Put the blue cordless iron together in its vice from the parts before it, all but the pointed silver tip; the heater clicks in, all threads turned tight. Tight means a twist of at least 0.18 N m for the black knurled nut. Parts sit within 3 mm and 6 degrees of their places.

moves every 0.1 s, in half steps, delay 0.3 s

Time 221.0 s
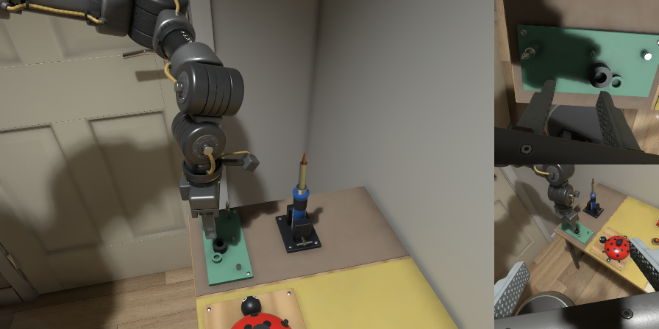C539 R437524286544564562584493447110e403494183 L477637365500600500503500400046e456551418

L503498493500466500500e511482490
L504500491500462500500e511482490
L504500491500462500500e512482488
L504500491500462500500e512482488
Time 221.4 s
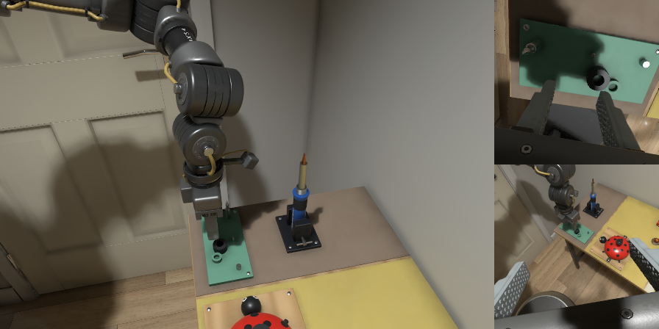C539 R437524286544564562584493447110e403494183 L478637364500600500517500401046e458548417

L506498492500462500500e512480488
L503500493500462500500
L504500491500462500500
L504500491500462500500
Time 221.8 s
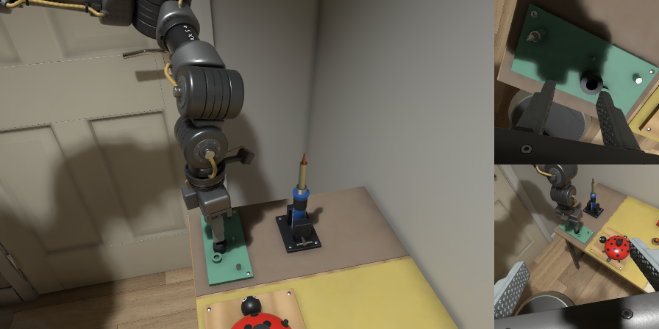C539 R437524286544564562584493447110e403494183 L479637362500600500542500409046e460545415

L506500492500462500500
L503500493499462502500
L503500493499462502500e504496491
L504500491500462500500e508488488
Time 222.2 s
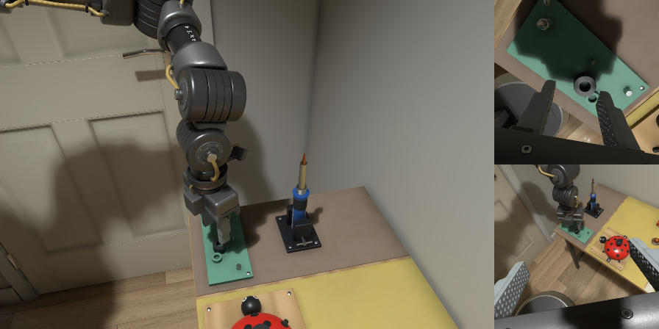C539 R437524286544564562584493447110e403494183 L480637360500600500564500424046e461544413

L506502492501464498497e508490488
L503520493500472500500
L502536496500482500494
L501544498
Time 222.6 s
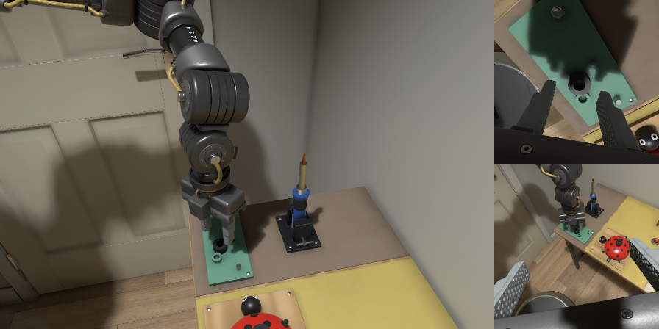C539 R437524286544564562584493447110e403494183 L481637359500600500582500443046e462544411

L500538500
L500522500
L500508500
L500500500
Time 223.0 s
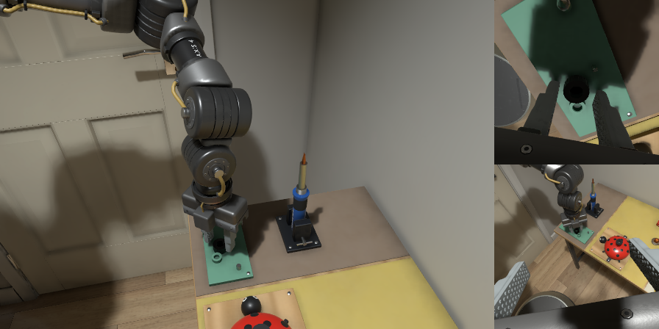C539 R437524286544564562584493447110e403494183 L481644358500600500588500453038e462547409

L500500500500500500462
hold
hold
hold
hold
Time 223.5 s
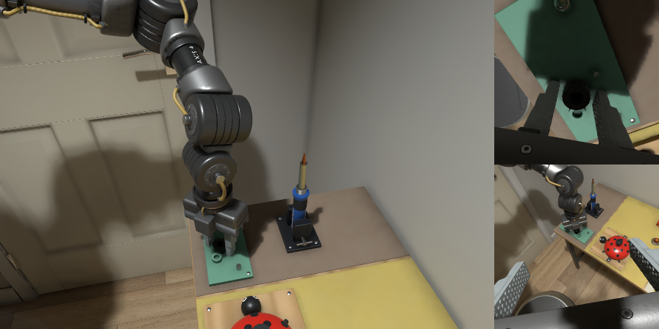C539 R437524286544564562584493447110e403494183 L481646358500600500588500452037e462549408

hold
L498472499
L497440501
L500408500e511436519
L499392502500498500500e516410512
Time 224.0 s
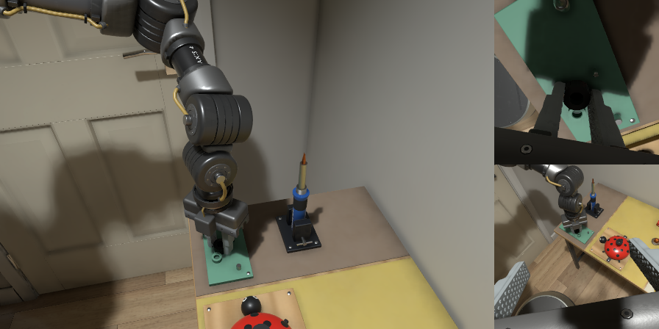C539 R437524286544564562584493447110e403494183 L481646358500600500588500452026e462549408

L500382500e518390504
L502382501e515380501
Re498504499 L513384504501498503500e506384501
L531388510501496503500e499392502
